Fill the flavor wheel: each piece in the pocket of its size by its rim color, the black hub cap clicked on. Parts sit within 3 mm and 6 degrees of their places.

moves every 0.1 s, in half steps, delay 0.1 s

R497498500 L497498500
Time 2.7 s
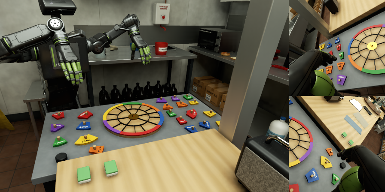C526 R427570438500600500562500422096t515488623i521606624m504606625r487607622l472604602e348546422 L495567507500600500437500578096t515512623i521394624m504394625r487393622l472396602e479522604

hold
Li501500500r500511501l500502501
Li502500500m501500500r500542494l502524507
Lm502500500r502564467l506554496
Li502500500r503552448l507562468
Lr502524454l504539454
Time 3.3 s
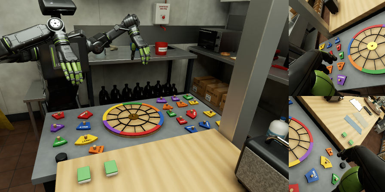C526 R427570437500600500562500422096t515488623i521606624m504606625r487607622l472604602e348546422 L495567507500600500437500578096t515512623i523395624m505394625r488435615l474421609e479522604

Lr501504475l502513462
Ll500499483
Lr500500498
Lr500500498
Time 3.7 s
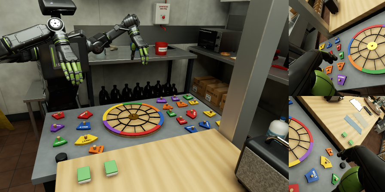C526 R428570438500600500562500422096t515488623i521606624m504606625r487607622l472604602e348546422 L495567507500600500437500578096t515512623i524395624m506394625r490460568l478461561e479522604

Ri501500500r500489501l500498501 Ll501500499
Ri502500500m501500500r500458494l502476507
Rm502500500r502436467l506446496
Rm502500500r503448447l507438468
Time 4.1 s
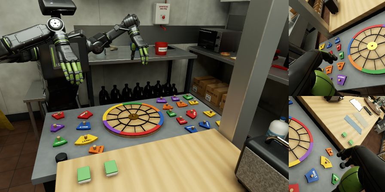C526 R428570438500600500562500422096t515488623i523605624m505606625r488565615l474579609e348546422 L495567507500600500437500578096t515512623i524395624m506394625r490460566l479461560e479522604

Ri501500500r502476454l504461454
Rr501496475l502487462
Rr500500493l500501483
hold
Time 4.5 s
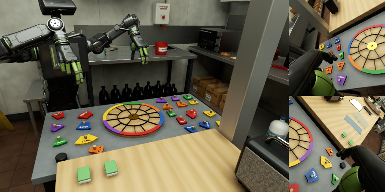C526 R427570438500600500562500422096t515488623i524605624m506606625r490540569l478539563e348546422 L495567507500600500437500578096t515512623i524395624m506394625r490460566l479461560e479522604

Rr500500498l501500498 B501503499
B503509495
B506518489
B510527484
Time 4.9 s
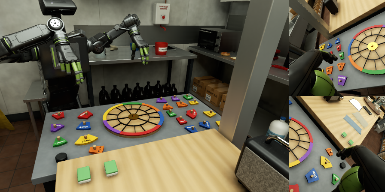C526 R428570437501600500561500421096t515488623i524605624m506606625r490540566l479539560e349546423 L496566507501600500438501578096t515512623i524395624m506394625r490460566l479461560e481522604

B513536480
B516543476
B518549473
B519553470
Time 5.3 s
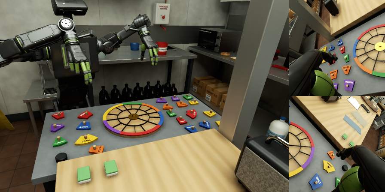C526 R440570440500600500555500417096t515488623i524605624m506606625r490540566l479539560e360546432 L513566504500600500444501583096t515512623i524395624m506394625r490460566l479461560e506522601

L499498501 B520556468
B522557467
B522558467
B521557467
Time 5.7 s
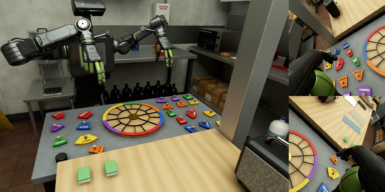C526 R454570441500600500548500412096t515488623i524605624m506606625r490540566l479539560e371546439 L532566499500600499452501588096t515512623i524395624m506394625r490460566l479461560e529522597

B520554469
B519550471
B517545474
B514539478
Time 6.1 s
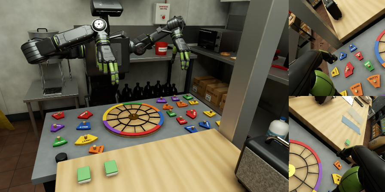C526 R468570441500600500539500408096t515488623i524605624m506606625r490540566l479539560e385546447 L551567491500600500460500592096t515512623i524395624m506394625r490460566l479461560e558522589

B511531483
B508523487
B504514492
hold
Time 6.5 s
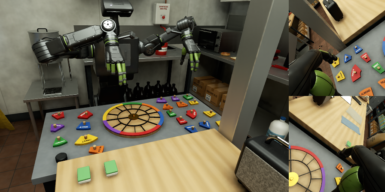C526 R476570441500600500535500406096t515488623i524605624m506606625r490540566l479539560e394546451 L561567486500600500465500594096t515512623i524395624m506394625r490460566l479461560e575522583

hold
hold
hold
hold
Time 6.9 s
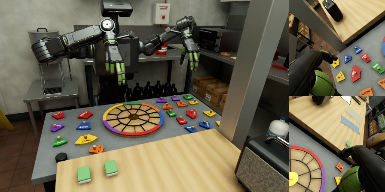C526 R474570441500600500534500406096t515488623i524605624m506606625r490540566l479539560e395546451 L560566486500600500465501594096t515512623i524395624m506394625r490460566l479461560e576522583

hold
hold
hold
hold
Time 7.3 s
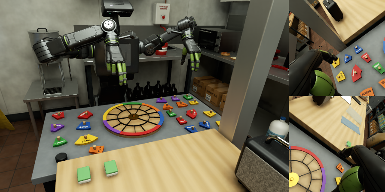C526 R476570441500600500535500406096t515488623i524605624m506606625r490540566l479539560e395546451 L561567486500600500465500594096t515512623i524395624m506394625r490460566l479461560e576522583

hold
E497500
E484499
E467497
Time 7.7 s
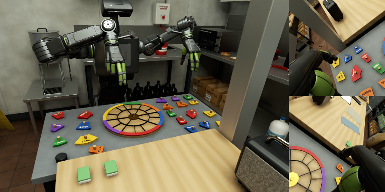C526 R475570441500600500535500406096t515488623i524605624m506606625r490540566l479539560e395546451 L561566486500600500465500594096t515512623i524395624m506394625r490460566l479461560e576522583

E459496
E468497
hold
hold
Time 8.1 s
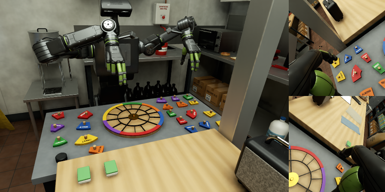C526 R475570441500600500535500406096t515488623i524605624m506606625r490540566l479539560e395546451 L561566486500600500465500594096t515512623i524395624m506394625r490460566l479461560e576522583

hold
hold
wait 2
R492500499t500505501i500493501m500494500 L501502503t500495501i500507501m500506500
R484504498t500512501i500485501m500488500 L506508507t500488501i500515501m500512500
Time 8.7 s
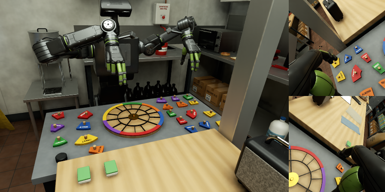C526 R475570441500600500535500406096t515488623i524605624m506606625r490540566l479539560e395546451 L561567486500600500465500594096t515512623i524395624m506394625r490460566l479461560e576522583

R478506496t500512501i500486501m500488500 L510514508t500488501i500514501m500512500
R474506495t500513500i500489500m500488500 L512518509t500487500i500511500m500512500
R482504497t500512500i500489500m500488500 L506510507t500488500i500511500m500512500
Rt500513500i500489500m500488500 Lt500487500i500511500m500512500
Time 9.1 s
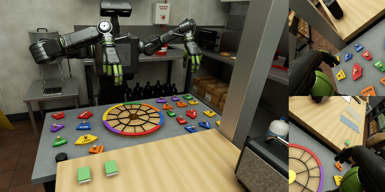C526 R471572440500600500534500406072t515503624i524588626m506591625r490540566l479539560e391547452 L564570488500600500465500594072t515497624i524412626m506409625r490460566l479461560e578526584

Rt500513500i500489500m500488500 Lt500487500i500511500m500512500
Rt500511500i500488500m500488500 L497498501t500489500i500512500m500512500
Rt500510500i500488500m500488500 Lt500490500i500512500m500512500
Rt500509500i500492500m500488500 Lt500491500i500508500m500512500
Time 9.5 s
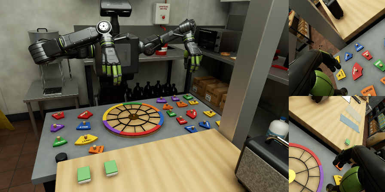C526 R471572440500600500535500406039t515519624i524572626m506574625r490540566l479539560e391548452 L564570488500600500465500594039t515481624i524428626m506426625r490460566l479461560e578527584

R495496502t500509500i500494500m500495500 L495496502t500491500i500506500m500505500
Rt500503500m500495500 Lt500497500m500505500
Rt500503500 Lt500497500
Ri500498499m500498499 Li500502499
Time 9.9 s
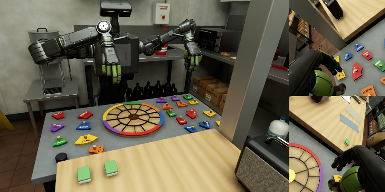C526 R471571440500600500535500406026t515526624i524566626m506567626r490540566l479539560e390548452 L564570488500600500465500594026t515474624i524434626m506433625r490460566l479461560e578526584

Rt500507499i500496499m500497499r500501498l500500498 Lt500493499i499504499m500503499r500500498l500500498
Rt500502500i500499500m500499500r500501500l500500499 Lt500498500i500501500m500501500r500499500l500500499
Rt500505499i500498500m500497500r500501499 Li500499500m501500500
R499500504503500499500t500498500i500502500m500501500r500500501l500500501 Lr500500501l500500501
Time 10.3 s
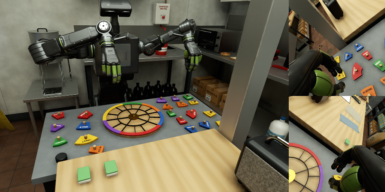C526 R471572440500600500535500406019t515530624i524564625m506564625r490540565l479539559e390548452 L564570488500600500465500594020t515471624i524436625m506435625r490460566l479461559e578526584

R501504509508500495500m500501500 L497496503i500499500m500499500
R503506516512500492500e491504501
R503510520518500487500e489506502
R507512526523500485500e482510502
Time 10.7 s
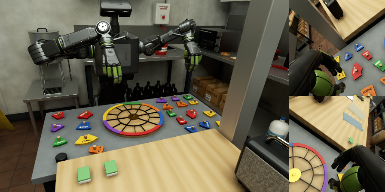C526 R472573443506599509535506406022t515528624i524565625m506565625r490540566l479539560e389549452 L564570488500600500465500594022t515472624i524435625m506434625r490460566l479461560e578526585

R510512531529502481500e484512503
R511510538536504477500e480516503
R511504545541504475500e477518504
R511500549547506473500e472516507
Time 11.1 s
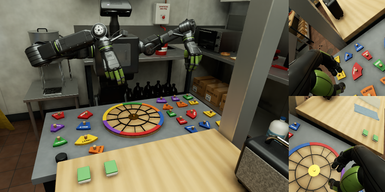C526 R475575451520593530535522409022t515528624i524565625m506565625r490540566l479539560e386551452 L564570488500600500465500594022t515472624i524435625m506434625r490460566l479461560e578526585

R513492552552510470500e469518508 L497498501
R514480554559514469500e467520509
R512468554566516467500e466522511
R510456548570520467500e465524513
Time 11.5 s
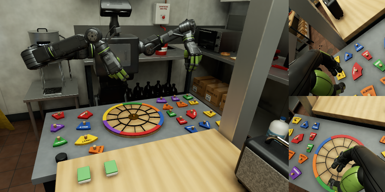C526 R480571465546562564536553423022t515528624i524565625m506565625r490540566l479539560e377556455 L564570488500600500465500594022t515472624i524435625m506434625r490460566l479461560e578527585

R508442541577524467500e461524513
R504430529583526467500e459522517
R500418513587528467500e461522519
R493410495594530467500e457522522
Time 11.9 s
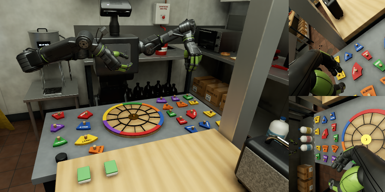C526 R482557471566512574540578452022t515528624i524565625m506565625r490540566l479539560e371559457 L564570488500600500465500594022t515472624i524435625m506434625r490460566l479461560e578526585

R485408473597532468500e459520525
R477410448600534472500e458520527
R467418428604534473500e455516530
R457432411609534472500e458514531
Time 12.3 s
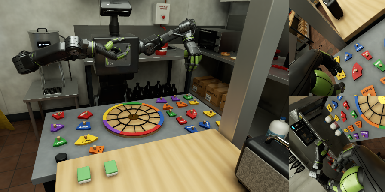C526 R479535462577449540554584503022t515528624i524565625m506565625r490540566l479539560e362564462 L564570488500600500465500594022t515472624i524435625m506434625r490460566l479461560e578526584

R448450395611534473500e458514533
R437468384612534474500
R428492379612534476500
R422518383610534475500
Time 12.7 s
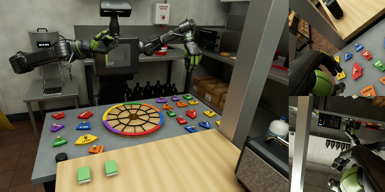C526 R467525435565432466575549545022t515528624i524565625m506565625r490540566l479539560e353566470 L564570488500600500465500594022t515472624i524435625m506434625r490460566l479461560e578527584

R417542390608534474500
R415562402608534474500
R413576418606534474500
R413590437601534476500e471498538
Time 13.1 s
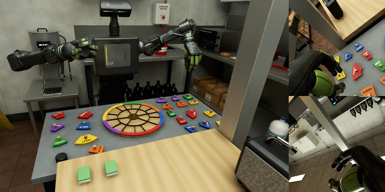C526 R448537410538475411591494541022t515528624i524565625m506565625r490540566l479539560e345566478 L563570488500600500465500594022t515472624i524435625m506434625r490460566l479461560e578527584

R416598456596536476500e475496533
R421602472593536479500e478492530
R423598484586536481500
R429594497579534483500
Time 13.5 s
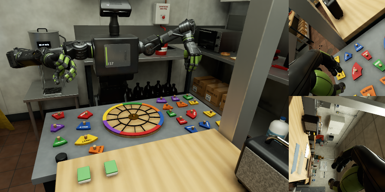C526 R428561400514539409592461498022t515528624i524565625m506565625r490540566l479539560e339564485 L563570488500600500465500594022t515472624i524435625m506434625r490460566l479461560e578527584

R437588508574532485500
R443580521571530488500
R450570530566526490500
R456558537559524492500
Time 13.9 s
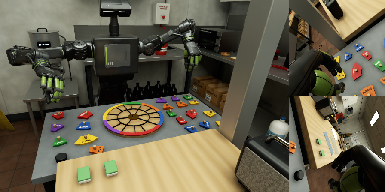C526 R414582404503581441582465455022t515528624i524565625m506565625r490540566l479539560e336562490 L563570488500600500465500594022t515472624i524435625m506434625r490460566l479461560e578527584

R464548540552522492500
R472540541545520493500
R476532540541516494500
R480524535534512496500
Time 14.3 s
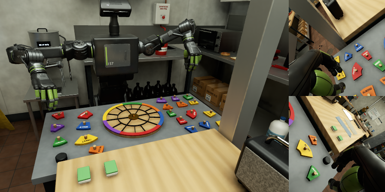C526 R407594414502597475571481432022t515528624i524565625m506565625r490540566l479539560e334561493 L563570488500600500465500594022t515472624i524435625m506434625r490460566l479461560e578527584

R485516529527510497500
R491510524522508498500
R494506517516504497500
R496502509507502498500
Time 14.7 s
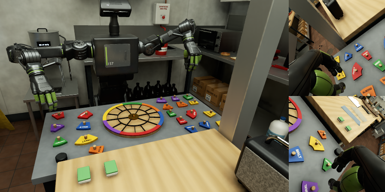C526 R404598421503600494566493425022t515528624i524565625m506565625r490540566l479539560e334560494 L563570488500600500465500594022t515472624i524435625m506434625r490460566l479461560e578527584

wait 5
R502498501
hold
R502498501
hold
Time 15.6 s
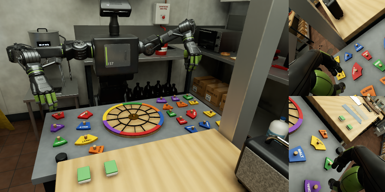C526 R404598421504600496565494424022t515528624i524565625m506565625r490540566l479539560e334560495 L563570488500600500465500594022t515472624i524435625m506434625r490460566l479461560e578527584

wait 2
L501498503
L505498504
L511500506500498500500e499500508
L517500511e497500514
L523500513499498497500e497504518
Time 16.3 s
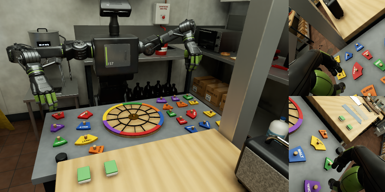C526 R404598421504600496565494424022t515528624i524565625m506565625r490540566l479539560e334560495 L565570489500600500464500593022t515472624i524435625m506434625r490460566l479461560e578527586

L526502516499496497500e499508521
L529504519499496497500e498510523
L533506521499496497500e496512526
L535508522499496497500e496512528
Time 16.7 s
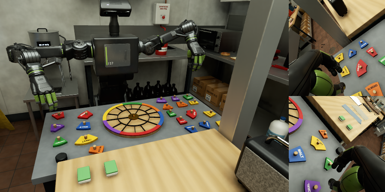C526 R404598421504600496565494424022t515528624i524565625m506565625r490540566l479539560e334560495 L570571492502600499462502592022t515472624i524435625m506434625r490460566l479461560e578529590

L536510524498496499500e496516528
L535512526e498522529
L533516525498498499500e498526527
L532520523
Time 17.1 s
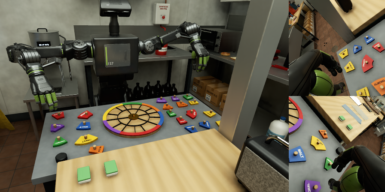C526 R404598421504600496565494424022t515528624i524565625m506565625r490540566l479539560e334560495 L579574497502600497460503591022t515472624i524435625m506434625r490460566l479461560e577534598

L528524521500500500500e499528525
L525526520499502502500e500534522
L520528516e501534520
L515530512499504502500e501532513
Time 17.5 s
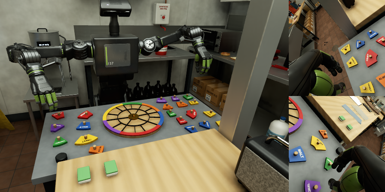C526 R404598421504600496565494424022t515528624i524565625m506565625r490540566l479539560e334560495 L585579502501600496460504591022t515472624i524435625m506434625r490460566l479461560e577541602

L512530509499506502500e503534510
L509530504499508502500e504534506
L504530500500508500500e506534502
L501530498500508500500e505530498
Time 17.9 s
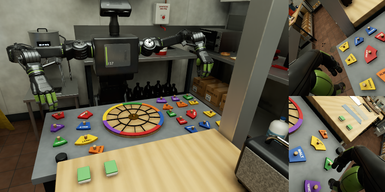C526 R404598421504600496565494424022t515528624i524565625m506565625r490540566l479539560e334560495 L587586503500600495464504593022t515472624i524435625m506434625r490460566l479461560e578548604

L498528495498510499500e505530498
L496526492498510499500e505526498
L495522492500510500500e507522494
L493520491501510498500e506516489
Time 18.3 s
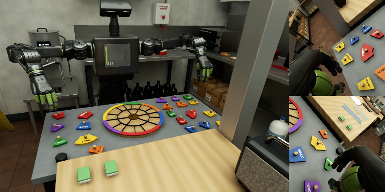C526 R404598421504600496565494424022t515528624i524565625m506565625r490540566l479539560e334560495 L587592502500600494471505596022t515472624i524435625m506434625r490460566l479461560e579554603

L493516491501510498500e507518492
L492516493501508498500e505514493
L494512493500506500500e505510491
L496510494500506500500e505508493
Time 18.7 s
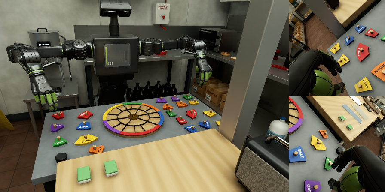C526 R404598421504600496565494424022t515528624i524565625m506565625r490540566l479539560e334560495 L585596500500600495478505597022t515472624i524435625m506434625r490460566l479461560e580557601

L498506495499506497500
L497504497
L496502499500502500500
hold
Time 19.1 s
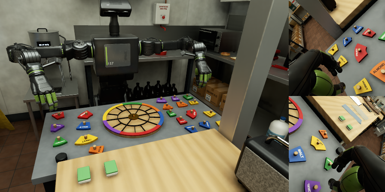C526 R404598421504600496565494424022t515528624i524565625m506565625r490540566l479539560e334560495 L585598499501600495481505598022t515472624i524435625m506434625r490460566l479461560e580558601

hold
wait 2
L502498501
hold
hold
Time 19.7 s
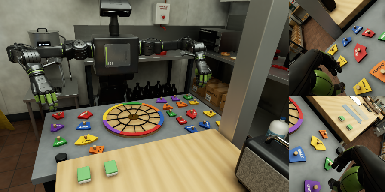C526 R404598421504600496565494424022t515528624i524565625m506565625r490540566l479539560e334560495 L585598499501600495481505598022t515472624i524435625m506434625r490460566l479461560e580558600

L500500500
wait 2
L497518503506500500500
L492540505510500502500
L489558507508500501500
